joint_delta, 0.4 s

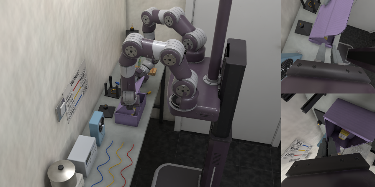R joints 27 58 37 97 -78 -58 -66, 401 -155 132, 44 71 -56, -75 -6 -66, 8. L joints -1 24 49 107 102 35 -3, 342 56 191, 9 -57 -82, -99 -13 -2, 22. Torso joints 867. Base. Camera -9 1342 1382, 18 -75 -64, -97 -23 0

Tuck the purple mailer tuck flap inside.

R510513516488510477455492 L367407476555609478604478
